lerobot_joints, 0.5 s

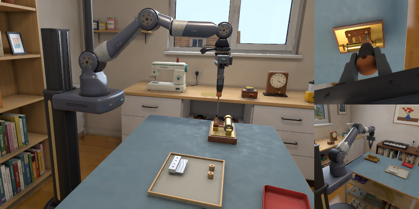R joints -4 61 31 1 87 -9, 700 44 248, 0 1 -100, -21 98 1, 31. Torso joints 580. Base. Camera 779 -1085 422, -31 92 -26, 95 32 2
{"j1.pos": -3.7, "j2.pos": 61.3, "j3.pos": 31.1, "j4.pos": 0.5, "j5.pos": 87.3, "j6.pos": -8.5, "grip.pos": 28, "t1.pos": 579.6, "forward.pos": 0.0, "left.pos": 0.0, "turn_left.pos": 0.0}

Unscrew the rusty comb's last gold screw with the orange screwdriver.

{"j1.pos": -3.7, "j2.pos": 61.1, "j3.pos": 31.3, "j4.pos": 0.2, "j5.pos": 87.2, "j6.pos": 27.9, "grip.pos": 19, "t1.pos": 579.6, "forward.pos": 0.0, "left.pos": 0.0, "turn_left.pos": 0.0}
